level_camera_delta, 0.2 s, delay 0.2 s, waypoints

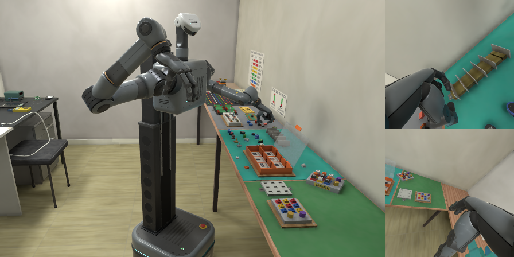R -39 209 918, 0 100 0, 85 0 -53, 96, tips 17 -13 122, 29 106 123, 6 107 125, -18 107 121. L 476 575 1734, 2 100 0, -100 2 -2, 14, tips 17 -25 108, 26 -67 109, 6 -44 75, -13 -40 67. Base. Camera 644, 1 34 94, 100 -2 0

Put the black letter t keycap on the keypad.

R499500500 L520520590500469500501t500500500i500499500m500500500r500500500 B500500500
